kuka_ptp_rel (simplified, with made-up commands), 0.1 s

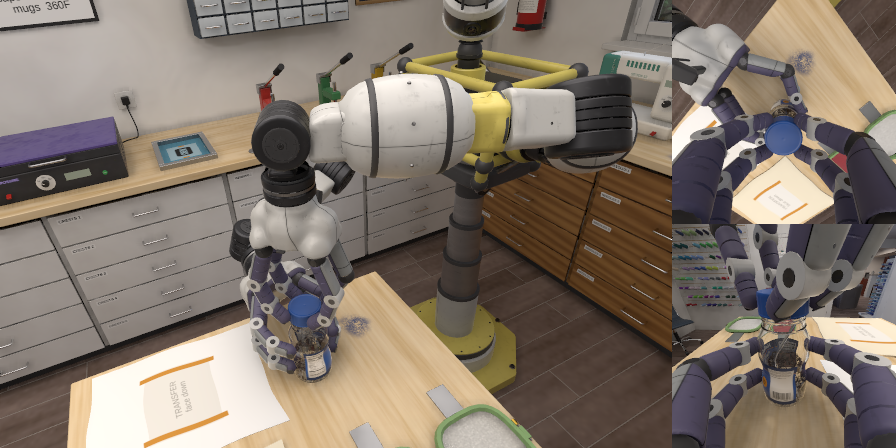R joints 68 -19 -40 32 -79 58 -164, 847 431 67, -3 98 -21, 100 3 0, 69, tips 30 -47 234, 29 47 234, -29 49 234, -29 -48 234. L joints -58 147 59 66 -62 90 158, 846 434 177, 0 0 -100, -67 74 0, 33, tips 30 28 234, 29 -31 234, -29 -30 234, -29 29 234. Torso joints 517. Camera 1046 999 729, -37 -76 -53, -88 47 -6

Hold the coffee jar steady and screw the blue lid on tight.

R: PTP_REL {A1 0.02, A2 -0.03, A3 0.01, A4 -0.08, A5 0.01, A6 0.01, A7 -0.04}
R: GRIP(53.8)
L: PTP_REL {A1 -0.02, A2 -0.03, A3 -0.04, A4 -0.05, A5 0.00, A6 -0.01, A7 -0.10}
L: GRIP(18.4)
